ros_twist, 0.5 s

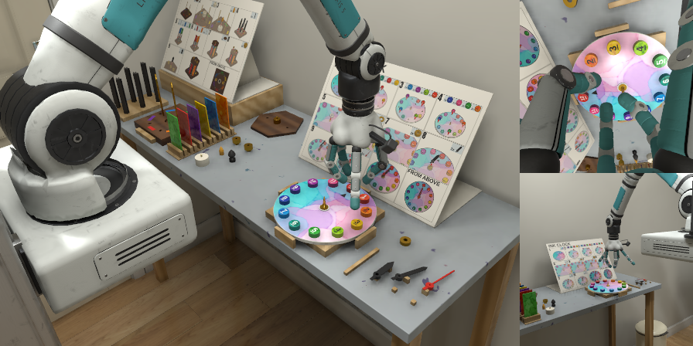R 584 -6 136, 0 0 -100, -42 91 0, 31, tips 0 -24 147, 108 -35 133, 14 19 146, -14 19 147, -112 -36 130. Base. Camera -62 -584 721, 48 68 -55, 79 -61 -7

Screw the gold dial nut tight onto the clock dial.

twist: {linear: {x: 0.066, y: -0.188, z: -0.059}, angular: {x: -0.01, y: 0.00, z: -0.78}}
gripper: {position: 0.031}
thumb: {thumb_x: 0.000, thumb_y: 0.000, thumb_z: 0.000}
index: {index_x: 0.003, index_y: 0.000, index_z: -0.003}
middle: {middle_x: 0.000, middle_y: 0.000, middle_z: 0.000}
ring: {ring_x: 0.000, ring_y: 0.000, ring_z: 0.000}
little: {little_x: 0.000, little_y: 0.000, little_z: 0.000}
cmd_vel: {linear: {x: 0.000, y: 0.000}, angular: {z: 0.000}}
